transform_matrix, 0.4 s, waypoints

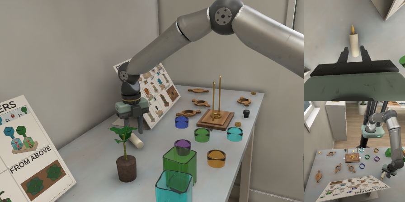R 686 7 51, 0 0 -100, -60 -80 0, 37. Base. Camera 209 742 489, 45 -83 -34, -89 -46 -6
matrix: 0.803 -0.596 -0.002 0.686 -0.596 -0.803 -0.001 0.007 -0.001 0.002 -1.000 0.051; gripper: 0.037
base: 0.000 0.000 0.000

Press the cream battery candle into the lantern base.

matrix: 0.808 -0.589 -0.001 0.686 -0.589 -0.808 -0.001 0.006 0.000 0.002 -1.000 0.035
